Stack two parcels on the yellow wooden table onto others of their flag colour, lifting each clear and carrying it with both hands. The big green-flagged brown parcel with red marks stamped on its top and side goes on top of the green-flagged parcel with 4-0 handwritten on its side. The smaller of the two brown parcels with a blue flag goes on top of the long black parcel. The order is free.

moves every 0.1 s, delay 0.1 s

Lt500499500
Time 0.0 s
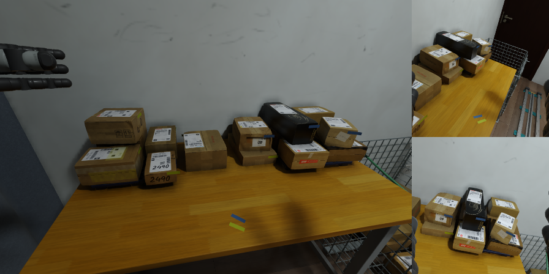C527 R600501313489507599594468512126t500425645i523574647m500574647r477574647e655563261 L446505315584507553554485417126t500576645i523426647m500426647r477426647e363577280

Lt500504497
Lt500491503
Lt500476507
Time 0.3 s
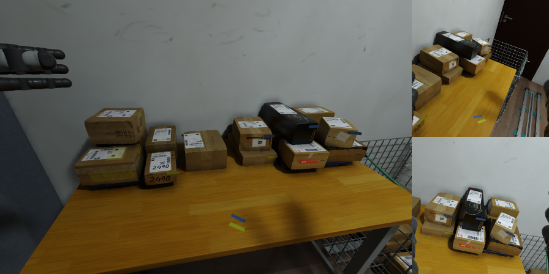C527 R600501313489507599594468512126t500425645i523574647m500574647r477574647e655563261 L446505315584507553554485417126t500576644i523426647m500426647r477426647e363577280

Lt500476508
Lt500473505
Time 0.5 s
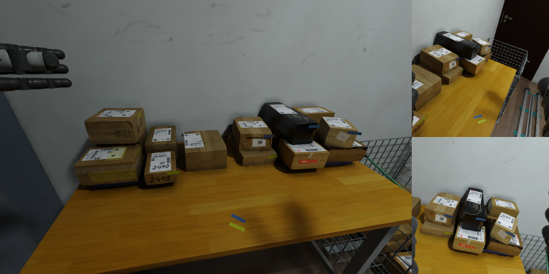C527 R600501313489507599594468512126t500425645i523574647m500574647r477574647e655563261 L446505315584507553554485417117t500561650i523426647m500426647r477426647e363577280

Lt500470502
Lt500470500
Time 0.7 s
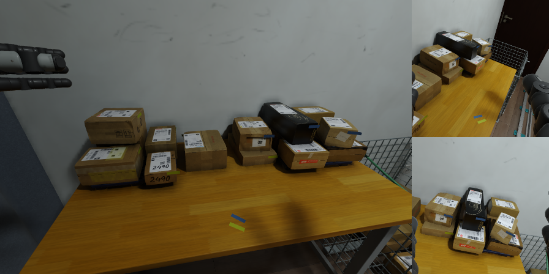C527 R600501313489507599594468512126t500425645i523574647m500574647r477574647e655563261 L446505315584507553554485417103t500547652i523426647m500426647r477426647e363577280

Lt500471497
Lt500472494
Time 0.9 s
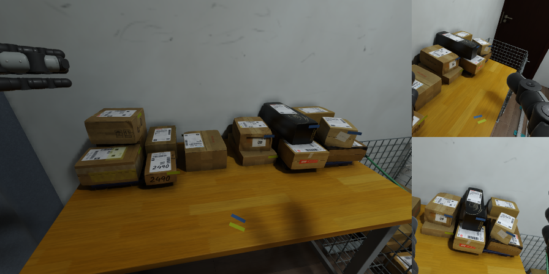C527 R600501313489507599594468512126t500425645i523574647m500574647r477574647e655563261 L446505315584507553554485417086t500530652i523426647m500426647r477426647e363577280

Lt500473492
Lt500474489
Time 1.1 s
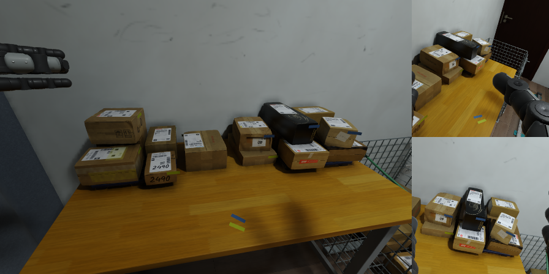C527 R600501313489507599594468512126t500425645i523574647m500574647r477574647e655563261 L446505315584507553554485417071t500515648i523426647m500426647r477426647e363577280

Lt500475487
Rt500501500 Lt500476484
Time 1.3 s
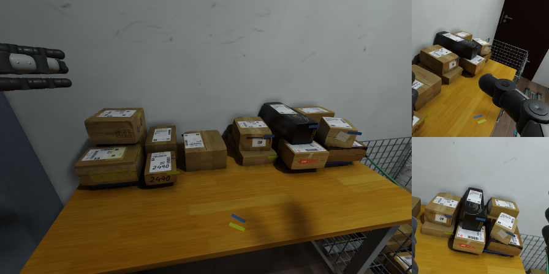C527 R600501313489507599594468512126t500425645i523574647m500574647r477574647e655563261 L446505315584507553554485417057t500501642i523426647m500426647r477426647e363577280

Rt500496497 Lt500478482
Rt500509503 Lt500481481
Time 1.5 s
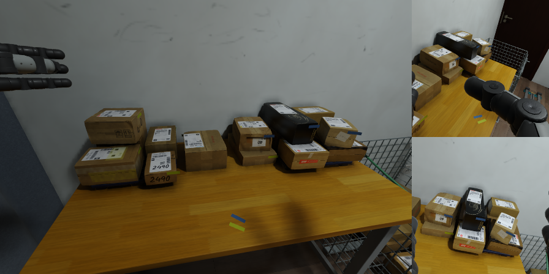C527 R600501313489507599594468512126t500425645i523574647m500574647r477574647e655563261 L446505315584507553554485417044t500488633i523426647m500426647r477426647e363577280

Rt500524508 Lt500487482
Rt500524508 Lt500491483
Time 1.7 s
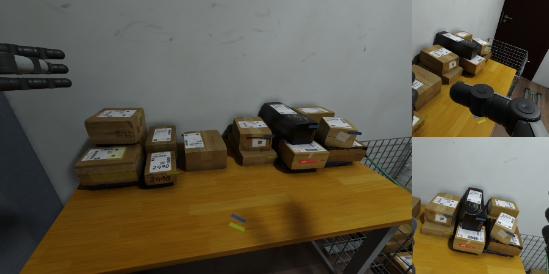C527 R600501313489507599594468512126t500427645i523574647m500574647r477574647e655563261 L446505315584507553554485417036t500480625i523426647m500426647r477426647e363577280

Rt500527506 Lt500495485
Rt500531502
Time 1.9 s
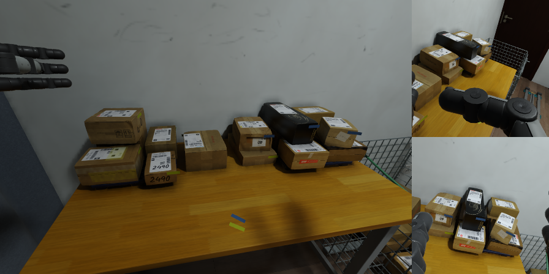C527 R600501313489507599594468512111t500446652i523574647m500574647r477574647e655563261 L446505315584507553554485417031t500474613i523426647m500426647r477426647e363577280

Rt500531500 Lt500499492
Rt500530497 Lt500499496
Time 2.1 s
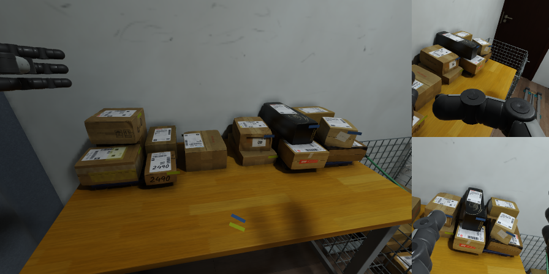C527 R600501313489507599594468512098t500458653i523574647m500574647r477574647e655563261 L446505315584507553554485417030t500474608i523426647m500426647r477426647e363577280

Rt500529494
Rt500528492 Lt500500497
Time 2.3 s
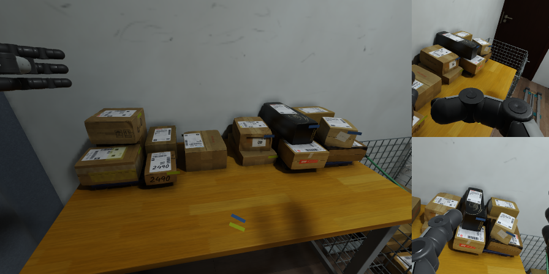C527 R600501313489507599594468512077t500479651i523574647m500574647r477574647e655563261 L446505315584507553554485417030t500473605i523426647m500426647r477426647e363577280

Rt500527489 Lt500501497
Rt500526486
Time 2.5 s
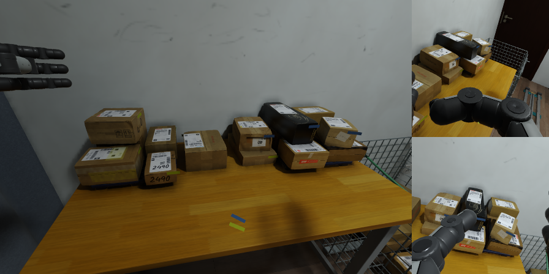C527 R600501313489507599594468512062t500494646i523574647m500574647r477574647e655563261 L446505315584507553554485417030t500473603i523426647m500426647r477426647e363577280

Rt500524483 Lt500501497
R500498500t500521482 L500498500t500501497
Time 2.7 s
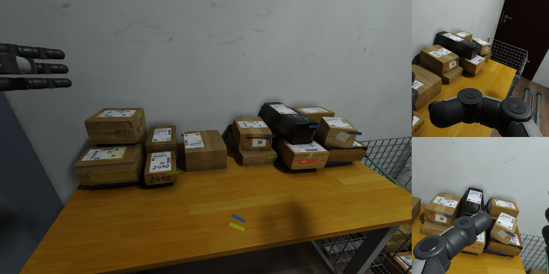C527 R600501313489507599594468512048t500508638i523574647m500574647r477574647e655563261 L446505315584507553554485417031t500474602i523426647m500426647r477426647e363577280

R500494500t500516483e500494500 L500494500e500494500
R500488500t500511484e500488500 L500488500e500488500
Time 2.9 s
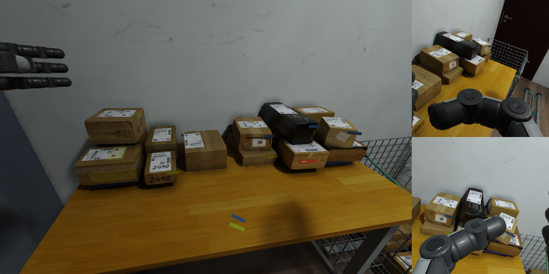C527 R600500313489507599594468512037t500519628i523574647m500574647r477574647e655563261 L446505315584507553554485417031t500474600i523426647m500426647r477426647e363577280

R500482500t500507485e500482500 L500482500e500482500
R500477500t500505486e500477499 L500477500e500478501
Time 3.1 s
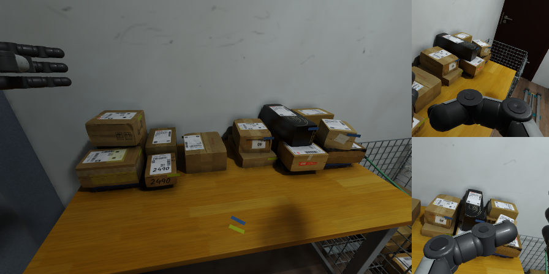C527 R600500313489507599594468512032t500524620i523574647m500574647r477574647e655563261 L446505315584507553554485417031t500475600i523426647m500426647r477426647e363576280

R500475500t500503489e500474499 L500475500e500475501
R500477500t500502492e500477500 L500478500e501477501
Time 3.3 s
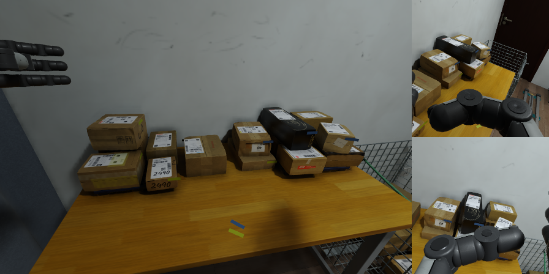C527 R600499313489507599594468512030t500526613i523574647m500574647r477574647e655563260 L446504315584507553554485417031t500475600i523426647m500426647r477426647e363577280

R500478500t500501494e500478500 L500478500e500478500
R500479500e500479500 L500479500e500479500
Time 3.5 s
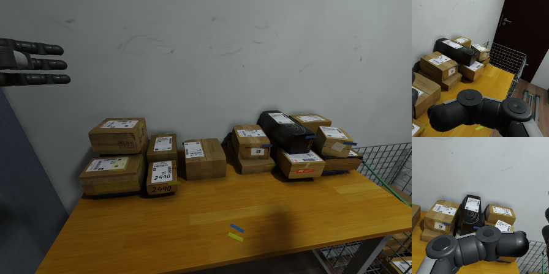C527 R600499313489507599594468512029t500527607i523574647m500574647r477574647e655561260 L446504315584507553554485417031t500475600i523426647m500426647r477426647e363575281

R500480500t500500498e500480500 L500479500e500479500
R500480500t500499497e500480500 L500479500e500479500
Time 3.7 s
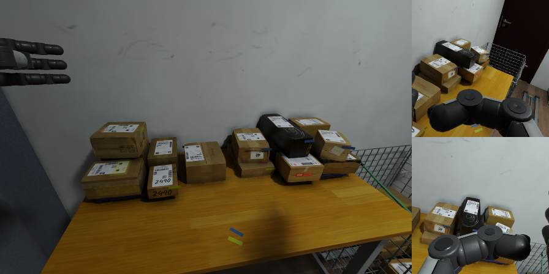C527 R600499313489507599594468512029t500527606i523574647m500574647r477574647e655563260 L446504315584507553554485417031t500475600i523426647m500426647r477426647e363577281

R500479500t500499497e500479500 L500479500e500479500
R500479499t500499497e500479500 L500480500e500480500
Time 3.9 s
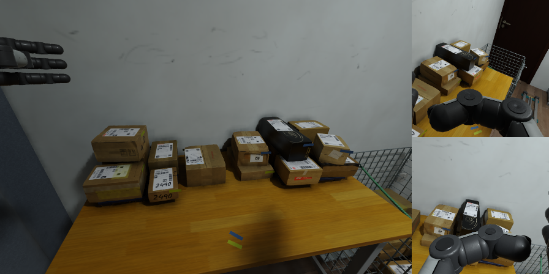C527 R600499313489507599594468512030t500527604i523574647m500574647r477574647e655563260 L446503315584507553554485417031t500475600i523426647m500426647r477426647e363576281

R500480500t500499497e500480500 L500480500e500480500
R500481500t500499497e500481500 L500481500e500481499
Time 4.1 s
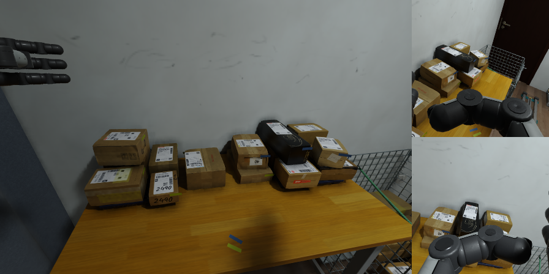C527 R600499313490507599594468512030t500526602i523574647m500574647r477574647e655561260 L446503315584507553554485417031t500475600i523426647m500426647r477426647e363575281

R500480500e500480500 L500480500e500480499
R500478500e500478500 L500478500e500478500
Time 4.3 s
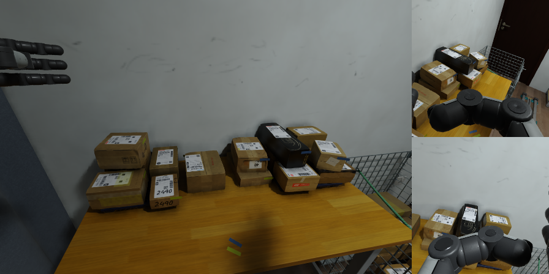C527 R600499313489507599594468512031t500526601i523574647m500574647r477574647e655563260 L446504315584507553554485417031t500475600i523426647m500426647r477426647e363577281

R500478500e500478500 L500478500e500478500
R500481500e500481501 L500481500e500481499
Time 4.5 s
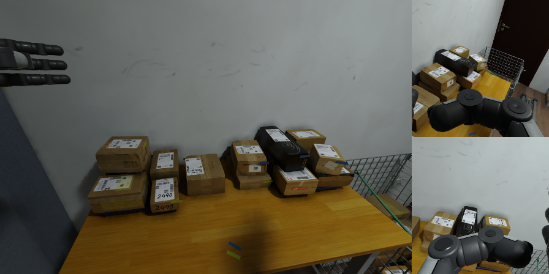C527 R600499313489507599594468512031t500525600i523574647m500574647r477574647e655562260 L446504315584507553554485417031t500475600i523426647m500426647r477426647e363576281

R500487500e499487503 L500487500e499486497
R500493500t500500499 L500493500
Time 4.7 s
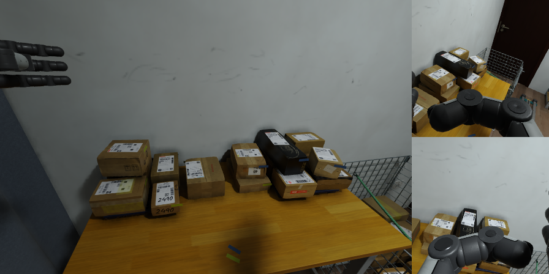C527 R600500313490507599594468512031t500525600i523574647m500574647r477574647e655563260 L446505315584507553554485417031t500475600i523426647m500426647r477426647e363577280

hold
hold
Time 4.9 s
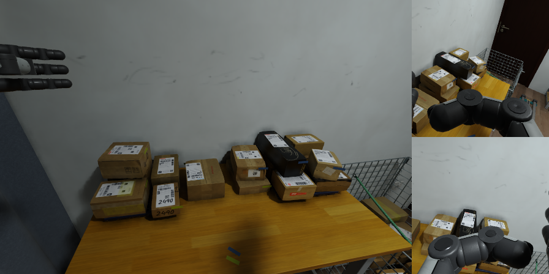C527 R600501313489507599594468512031t500525599i523574647m500574647r477574647e655563261 L446505315584507553554485417031t500475600i523426647m500426647r477426647e363577280

hold
hold
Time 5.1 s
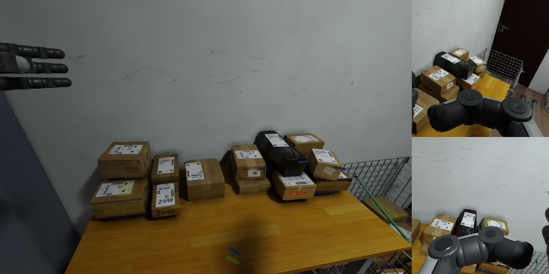C527 R600500313489507599594468512031t500525599i523574647m500574647r477574647e655563261 L446505315584507553554485417031t500475600i523426647m500426647r477426647e363577280

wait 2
Re499500506
hold
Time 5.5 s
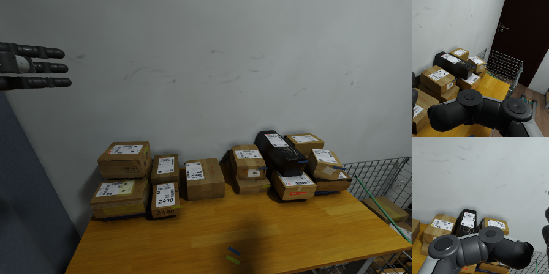C527 R600501313490507599594468512031t500525599i523574647m500574647r477574647e655563262 L446505315584507553554485417031t500475600i523426647m500426647r477426647e363577280

Re498500510
hold
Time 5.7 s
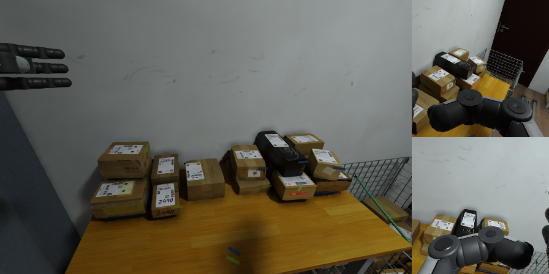C527 R600501313489507599594468512031t500525599i523574647m500574647r477574647e654563264 L446505315584507553554485417031t500475600i523426647m500426647r477426647e363577280

Re498500510
Re497500513
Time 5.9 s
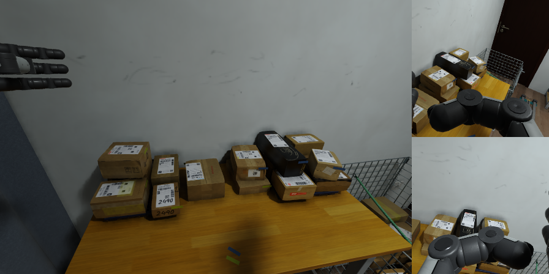C527 R600501313489507599594468512031t500525599i523574647m500574647r477574647e654564264 L446505315584507553554485417031t500475600i523426647m500426647r477426647e363577280

Re497501514
Re497500512
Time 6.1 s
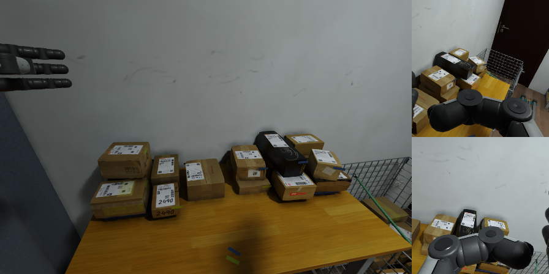C527 R600501313489507599594468512031t500525599i523574647m500574647r477574647e653564269 L446505315584507553554485417031t500475600i523426647m500426647r477426647e363577280

R500500501e496500514
R497504503499500500500 L502503503499499500500
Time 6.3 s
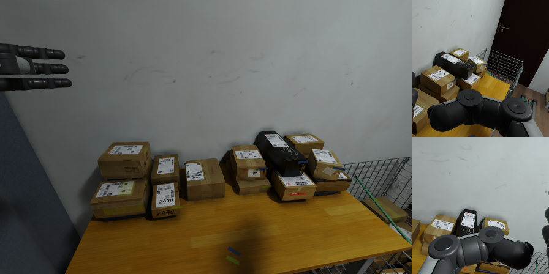C527 R600501313489507599594468512031t500525599i523574647m500574647r477574647e652564272 L446505315584507553554485417031t500475600i523426647m500426647r477426647e363577280

R492509507498499501500 L504508507498498501500
R487515513496499502500 L507514512497498501500
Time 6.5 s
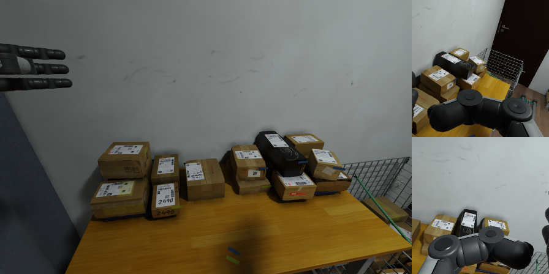C527 R599501314489507599594468512031t500525599i523574647m500574647r477574647e652564273 L446506316584507554554485417031t500475600i523426647m500426647r477426647e363577280

R483520517494499502500 L509518516496497501500
R479525522493498503500 L512523521494495502500
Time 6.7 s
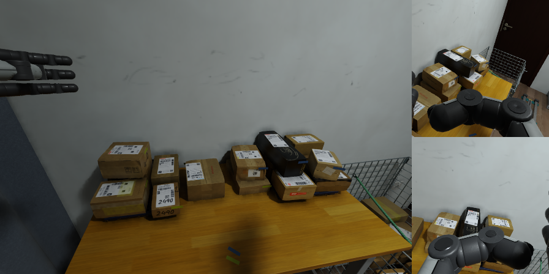C527 R595506317488511599594470515031t500525599i523574647m500574647r477574647e651565273 L448510319583510555556483419031t500475600i523426647m500426647r477426647e363579280

R475530525492497503500 L514527524493494503500
R473532527492497503500 L515529525493494502500
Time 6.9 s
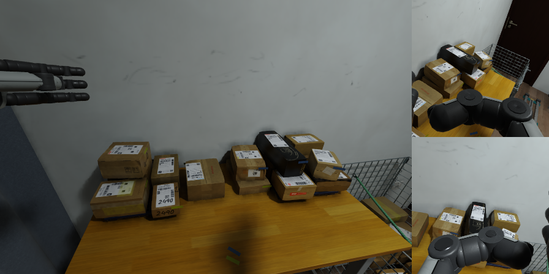C527 R590512323486516598595473518031t500525599i523574647m500574647r477574647e651566274 L451515324580514558560480422031t500475600i523426647m500426647r477426647e364579281

R473532527491497504500 L515529525493494502500
R473531527491497504500 L515529525493494503500
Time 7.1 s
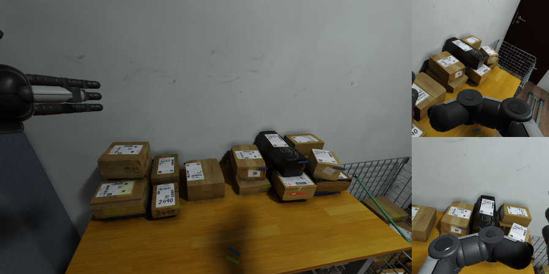C527 R584519329484522596595476521031t500525599i523574647m500574647r477574647e651565274 L454522330577518561563477426031t500475600i523426647m500426647r477426647e365581282

R473531527492497504500e500492500 L515529526493494503500
R473531527492497503500e495496514 L514529526494494502500
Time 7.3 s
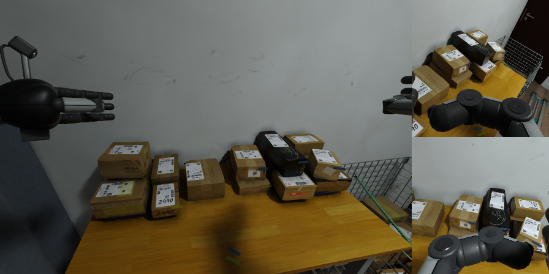C527 R578526335482528594595481524031t500525599i523574647m500574647r477574647e652563273 L458528336574523563567475430031t500475600i523426647m500426647r477426647e367581284

R473531528492497504500e489504526 L514529527493494502500
R472531529491497504500e485513535 L514530528493494503500
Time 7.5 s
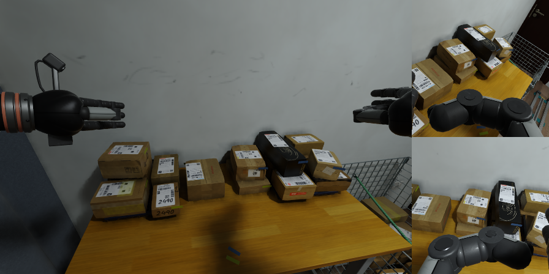C527 R574532339480532592595483526031t500525599i523574647m500574647r477574647e651563276 L460533340572526564569473433031t500475600i523426647m500426647r477426647e368582285

R473531529491497504500 L515530527493494503500
R474531529492498503500 L515530526493494502500
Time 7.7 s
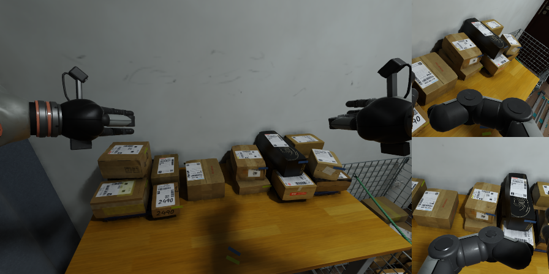C527 R566540347476539589595490530031t500525599i523574647m500574647r477574647e645568287 L464542347568532566574471439031t500475600i523426647m500426647r477426647e372584288

R473531528492498503500 L515530526493494502500
R473531528492497504500 L514530527493494503500
